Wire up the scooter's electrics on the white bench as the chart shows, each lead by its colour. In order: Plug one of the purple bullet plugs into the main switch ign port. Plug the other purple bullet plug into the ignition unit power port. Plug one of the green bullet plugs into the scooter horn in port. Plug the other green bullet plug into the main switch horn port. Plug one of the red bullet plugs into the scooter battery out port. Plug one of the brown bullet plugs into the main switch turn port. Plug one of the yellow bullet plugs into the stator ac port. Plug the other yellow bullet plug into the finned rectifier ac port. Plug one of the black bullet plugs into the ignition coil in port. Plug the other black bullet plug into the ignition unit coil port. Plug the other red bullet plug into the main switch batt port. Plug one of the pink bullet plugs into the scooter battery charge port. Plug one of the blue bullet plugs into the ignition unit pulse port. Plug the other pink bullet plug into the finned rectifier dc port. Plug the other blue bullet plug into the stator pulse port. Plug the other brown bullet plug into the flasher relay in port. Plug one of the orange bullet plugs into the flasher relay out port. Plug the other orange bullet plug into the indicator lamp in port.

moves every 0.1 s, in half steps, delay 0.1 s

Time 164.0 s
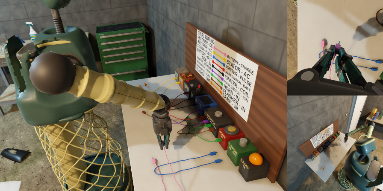C530 R511677445501600500600499508013e437549381

R514410587500530502500e530442544
R517424601500532502500e547440556
R520440612500532502500e563438569
R520458621502534500500e575440584
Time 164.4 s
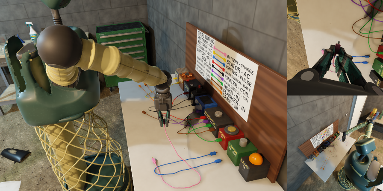C530 R515660466500600499599500484013e447535394

R522476627502534500500e584444594
R522492628502536500500e591452605
R522502628504536499500e589460614
R522506628504536499500e582466619
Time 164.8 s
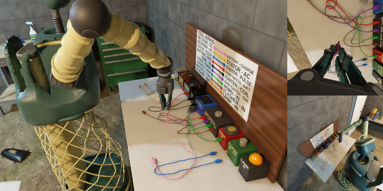C530 R520657493500600498591499459013e466523418

R523506630504538501500e577474623
R521506631502538501500e569480625
R522510628502538500500e563484626
R522520627502536500500e560492629
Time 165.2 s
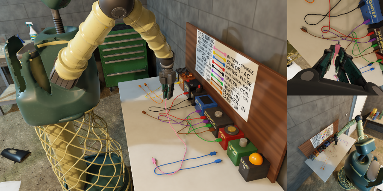C530 R525659520500600499576499435013e482518446

R520530627502536500500e556502632
R519544623502536500500e554514633
R519554617502536500500e550522634
R518564613504534499500e548532632
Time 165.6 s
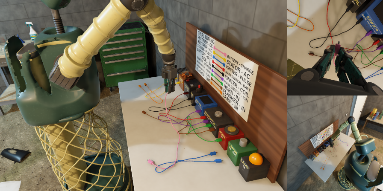C530 R530668546499600498555499417013e494520476

R518570611504532499500e543542629
R519570609502530500500e538550625
R524570610502530500500e534558617
R532568610501528498500e530564610
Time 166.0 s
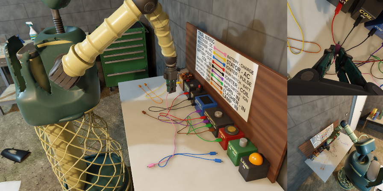C530 R535682569499600499534499406013e503530502

R537562604501524498500
R544552594502520500500
R547542579502516500500
R547530554502510500500
